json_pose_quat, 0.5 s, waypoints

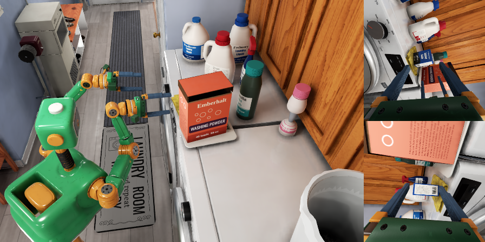R 474 -151 1470, 80 -59 -12, -12 3 -99, 80. L 501 36 1484, 66 -75 -9, -7 -18 98, 80. Camera -193 -738 2240, 57 43 -70, 60 -80 -1
{"right": {"position": [0.474, -0.151, 1.470], "rotation": [0.289, -0.352, 0.658, -0.599], "gripper": 0.080}, "left": {"position": [0.501, 0.036, 1.484], "rotation": [0.609, 0.709, 0.203, 0.291], "gripper": 0.080}}

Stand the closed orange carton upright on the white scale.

{"right": {"position": [0.555, -0.206, 1.456], "rotation": [0.258, -0.357, 0.691, -0.573]}, "left": {"position": [0.501, 0.033, 1.484], "rotation": [0.608, 0.710, 0.204, 0.291]}}
